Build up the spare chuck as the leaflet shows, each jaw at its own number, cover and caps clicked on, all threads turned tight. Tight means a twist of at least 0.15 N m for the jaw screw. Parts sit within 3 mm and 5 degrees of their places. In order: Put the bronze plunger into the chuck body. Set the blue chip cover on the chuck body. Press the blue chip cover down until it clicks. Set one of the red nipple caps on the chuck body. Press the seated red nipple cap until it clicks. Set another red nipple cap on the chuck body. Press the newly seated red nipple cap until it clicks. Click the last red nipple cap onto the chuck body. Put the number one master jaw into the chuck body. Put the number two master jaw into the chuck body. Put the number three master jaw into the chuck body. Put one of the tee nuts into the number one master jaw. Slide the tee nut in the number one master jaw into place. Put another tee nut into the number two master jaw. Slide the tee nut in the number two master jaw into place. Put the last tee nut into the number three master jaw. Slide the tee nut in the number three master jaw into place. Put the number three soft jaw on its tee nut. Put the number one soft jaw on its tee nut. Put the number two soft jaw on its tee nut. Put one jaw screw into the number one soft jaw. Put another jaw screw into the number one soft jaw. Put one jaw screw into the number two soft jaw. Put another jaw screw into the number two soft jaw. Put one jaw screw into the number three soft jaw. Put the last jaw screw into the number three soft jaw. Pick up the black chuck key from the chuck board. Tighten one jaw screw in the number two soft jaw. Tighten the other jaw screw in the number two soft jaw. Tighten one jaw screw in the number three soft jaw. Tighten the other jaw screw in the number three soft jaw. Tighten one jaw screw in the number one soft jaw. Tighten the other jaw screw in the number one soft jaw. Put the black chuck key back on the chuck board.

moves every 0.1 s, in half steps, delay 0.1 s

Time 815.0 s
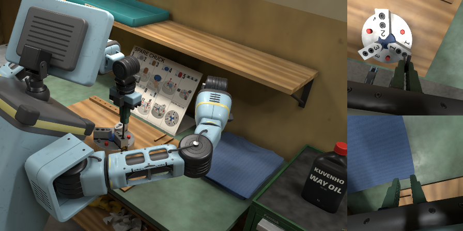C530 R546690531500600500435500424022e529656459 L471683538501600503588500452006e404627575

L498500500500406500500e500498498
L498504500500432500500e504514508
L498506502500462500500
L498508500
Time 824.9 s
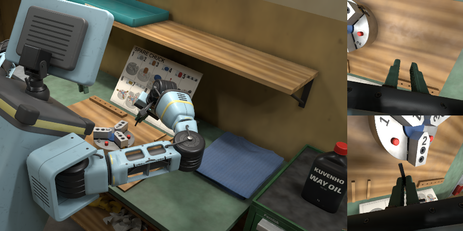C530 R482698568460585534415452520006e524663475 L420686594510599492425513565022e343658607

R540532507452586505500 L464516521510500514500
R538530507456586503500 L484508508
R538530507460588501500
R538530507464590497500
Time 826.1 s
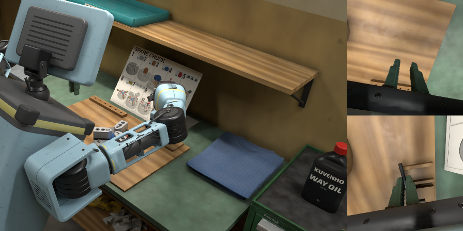C530 R505719572499600501560500580006e511656495 L411690598500600500424500565022e338659606

R500516500
hold
R500502500500500502514
hold
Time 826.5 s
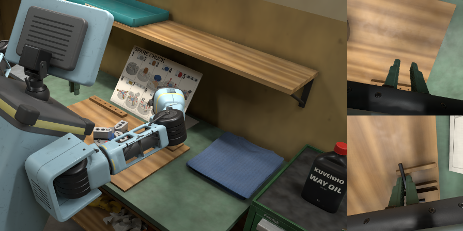C530 R505724572500600500563500578006e511658495 L411690598500600500424500565022e338659606

R500502500500500500500
hold
hold
hold
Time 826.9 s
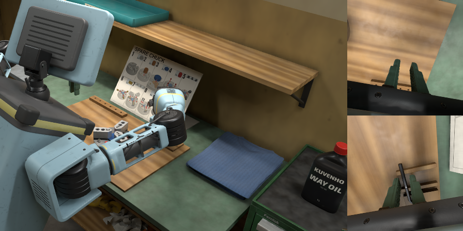C530 R505724572500600500563500578020e511658495 L411690598500600500424500565022e338659606

R500480500
R498456498
R494428490
R488408480
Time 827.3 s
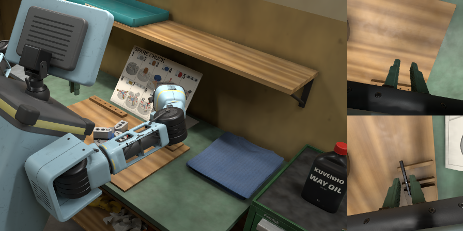C530 R505718572500600500563500578020e511656495 L411690598500600500424500565022e338659606

R486396476
R486398474
R488416480
R490442486
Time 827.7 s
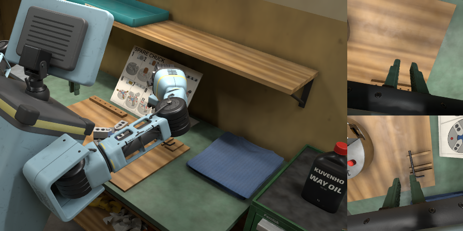C530 R502696567500600500563500578020e512645490 L411690598500600500424500565022e338659606

R496472494
R500492498
hold
hold
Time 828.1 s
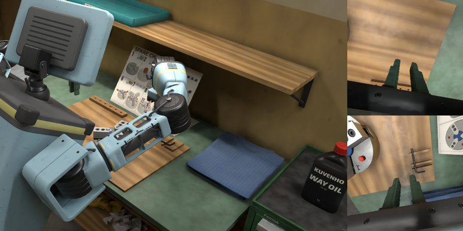C530 R501690565500600500563500578020e511641488 L411690598500600500424500565022e338659606

hold
hold
hold
hold
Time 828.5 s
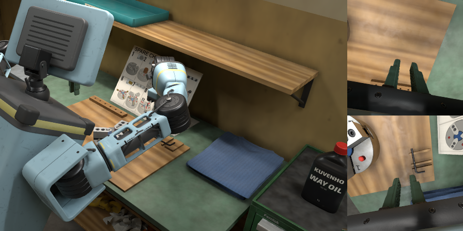C530 R501690565500600500563500578020e511641488 L411690598500600500424500565022e338659606

hold
hold
hold
hold
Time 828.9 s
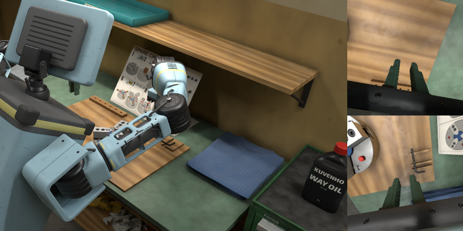C530 R501690565500600500563500578020e511641488 L411690598500600500424500565022e338659606

done
